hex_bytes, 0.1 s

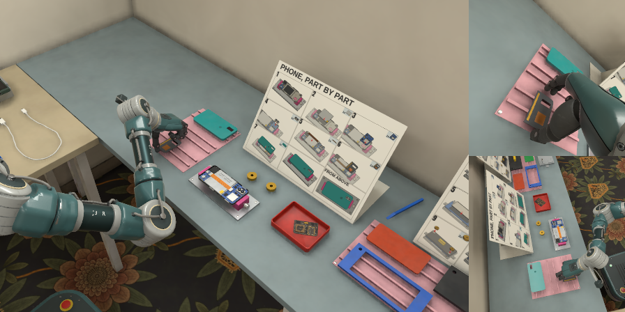R -204 952 1017, 1 100 1, 71 -2 70, 79, tips 15 0 125, 24 94 125, 6 94 125, -10 41 66, -22 39 60. Base. Camera 1798, 0 71 71, 100 0 0

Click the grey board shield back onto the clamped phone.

80580382B8008008002E5800800800800800800800800800800800800800800800800800800
